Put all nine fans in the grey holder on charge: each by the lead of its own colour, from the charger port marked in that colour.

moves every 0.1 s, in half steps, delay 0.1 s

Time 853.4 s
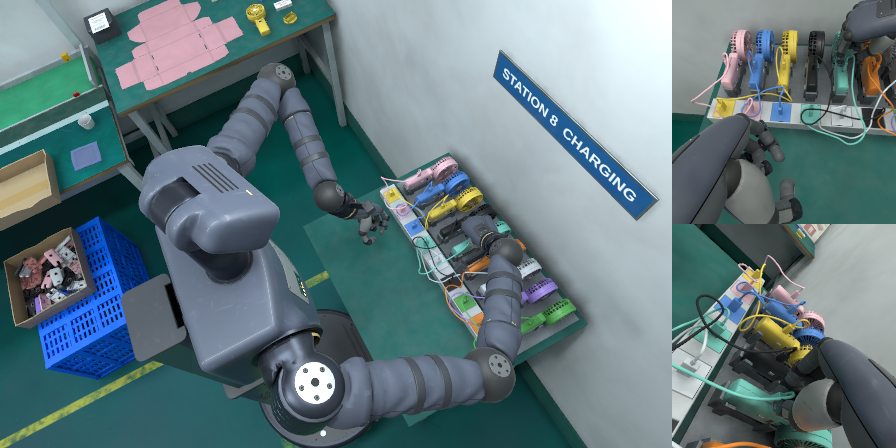C562 R554783373507599515464488593000t512541624i516556626m507545562r490543556l478542551e538711275 L490766371516585450441467426011t518471606i518435608m506456574r490460566l479461560e436690444

R502512494501522498500
R500512494503524499500
R500512494503522499500
R500510494500514500500
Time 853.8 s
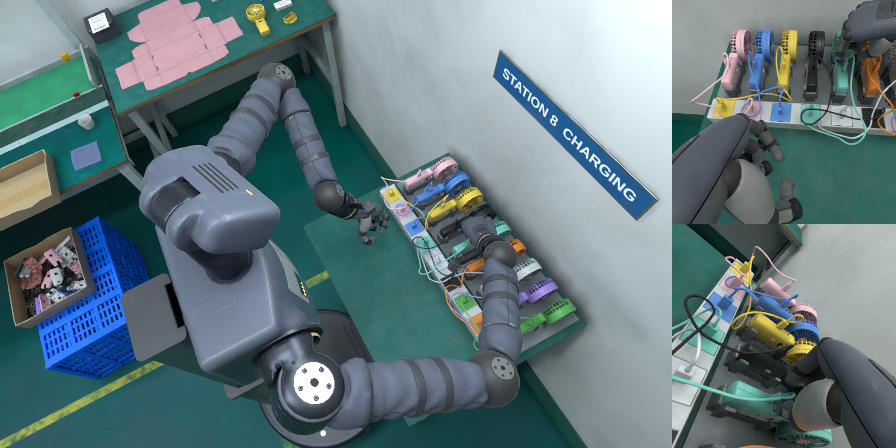C562 R554783373510598516476487596000t512541624i516556626m507545562r490543556l478542551e539709272 L490766371516585450441467426011t518471606i518435608m506456574r490460566l479461560e436690444

R500510496500506500500
hold
hold
R500510496498502499500t506525489i505473488
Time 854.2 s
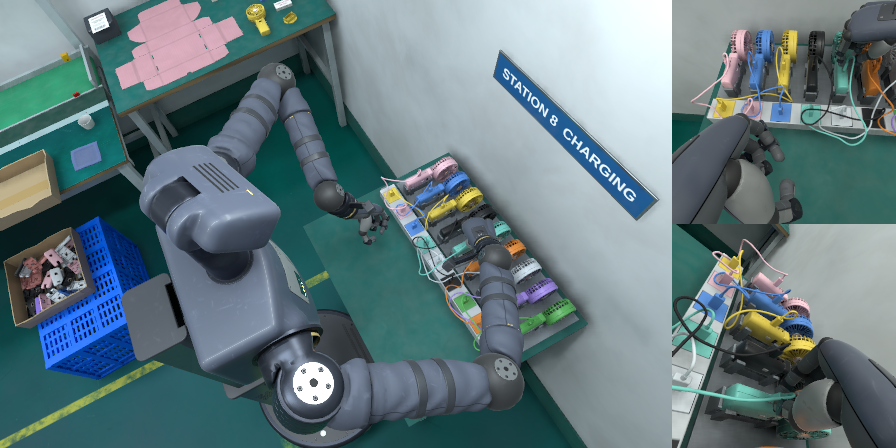C562 R554783373511598517482485597000t512541624i516556626m507545562r490543556l478542551e540707271 L491766371516585450441467426011t518471606i518435608m506456574r490460566l479461560e436690444

R500510496498506499500t507533483i507465481m500500501
R500514496499510502500t508534481i508464479
R500518494499510502500
R501520492t508534482
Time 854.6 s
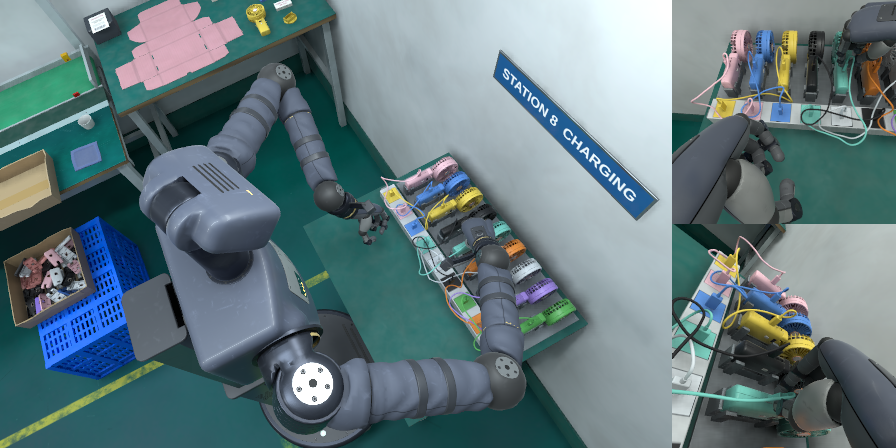C562 R554783373512598517486485598000t511541624i516556626m507545563r490543556l478542551e541705271 L491766371516585450441467426011t518471606i518435608m506456574r490460566l479461560e436690444

R502522490
R502526490
R504526491
hold
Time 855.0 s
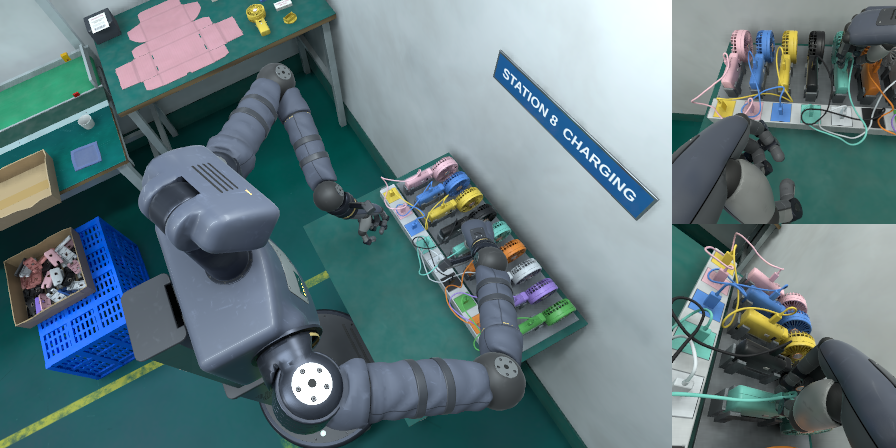C562 R554784373512598517489484598000t510542623i516556626m507545563r490543556l478542551e541706271 L490766371516585450441467426011t518471606i518435608m506456574r490460566l479461560e436690444

R504522491496500500500
hold
hold
R504508500t510529485i507467482l500500501 L504492502501500503500t499505500i499495499
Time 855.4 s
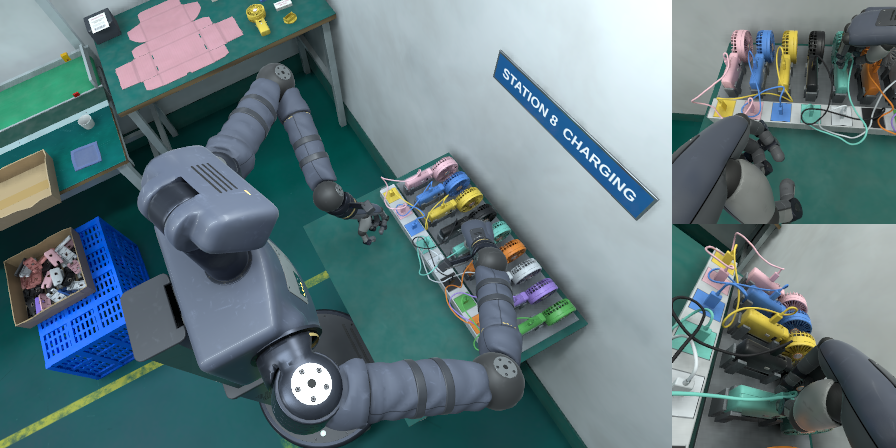C562 R554784373512598517489484598000t509543623i516556626m507545563r490543556l478542551e541706271 L490766371516585450441467426011t518471606i518435608m506456574r490460566l479461560e436690444

R505498509t508512494i503483491m500499504r500499504l501499503 L501484503503500503500
R505498509t506493500i500503498m500497506r501497506l501498507 L496482509504498506500
R500498504t505487501i499511500m500499506r500499505l500499505 L490486513503494508500
R497490501t505487502i499512501r500500502l500499502 L483492519504492510500e496480505
